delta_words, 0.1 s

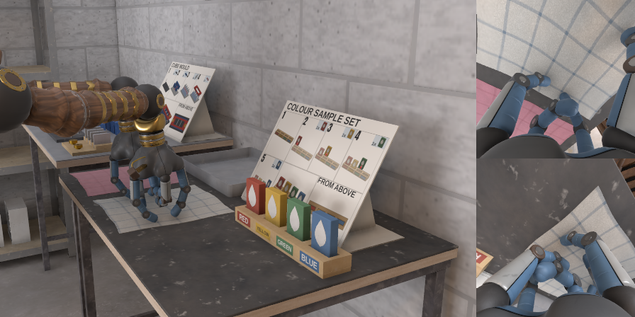R -188 467 1232, 9 99 5, -45 0 89, 0, tips 0 22 145, 26 0 178, 0 -23 105, -27 0 179. L -274 467 1401, 9 99 5, 21 3 -98, 94, tips 0 139 161, 27 0 179, 0 26 113, -26 0 178. Base. Camera 487, 0 26 97, 100 1 0

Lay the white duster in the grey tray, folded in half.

R right 1 down 2 tipaway 0t500508487i501500501m500498504r500500500 L right 1 down 2 tipaway 0 open 1t500499501i500500500m500500501r498500501 B500500500
